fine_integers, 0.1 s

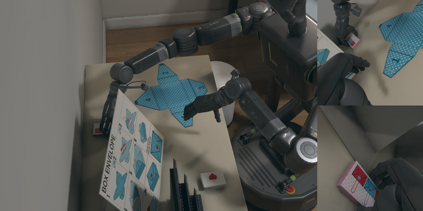R 804 -145 16, 35 -14 -93, 39 92 0, 53, tips 16 15 124, 20 83 125, 4 82 126, -12 77 122, -28 79 109. L 496 33 91, 4 -3 -100, -75 66 -5, 96, tips 15 12 123, 21 -106 124, 4 -106 125, -13 -107 122, -28 -104 102. Camera 1109 971 1352, -29 -62 -73, -89 45 -3
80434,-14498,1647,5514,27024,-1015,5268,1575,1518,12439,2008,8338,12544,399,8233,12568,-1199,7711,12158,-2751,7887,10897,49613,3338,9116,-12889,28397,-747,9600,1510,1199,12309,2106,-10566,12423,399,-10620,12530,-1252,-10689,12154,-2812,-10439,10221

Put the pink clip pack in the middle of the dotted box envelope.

79933,-14833,3266,5509,27045,-1128,3796,1563,2845,12243,2030,7661,12533,386,7255,12443,-1202,7690,12155,-2745,7870,10898,49666,3324,9087,-12886,28395,-724,9600,1510,1199,12309,2106,-10566,12423,399,-10620,12530,-1252,-10689,12155,-2812,-10439,10221
